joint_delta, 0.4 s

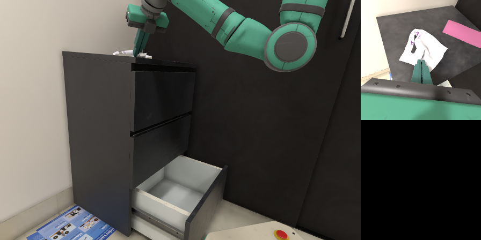R joints -61 -1 7 123 -26 -87 -147, 465 359 776, 66 18 -73, 25 -97 -1, 2. Camera -329 414 746, 92 -29 -27, -28 -96 9

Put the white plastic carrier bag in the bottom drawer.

R501505499506498484495498
